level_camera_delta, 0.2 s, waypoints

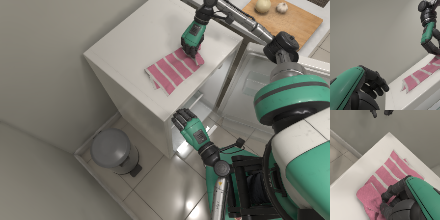R 92 762 600, 4 100 6, -63 7 -77, 0, tips 18 55 118, 23 63 127, 4 46 122, -13 49 122, -27 51 109. L 38 733 280, -41 66 63, 37 75 -55, 39, tips 15 -20 124, 21 -74 125, 4 -74 125, -13 -74 122, -28 -77 109. Camera 1637, -4 92 39, 100 5 0

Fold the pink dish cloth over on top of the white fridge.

R501502501497500503500t503525482i496470486m501498498r500501500l500501500 L500500500500500500501t500500500i500500500m500500500r500500499
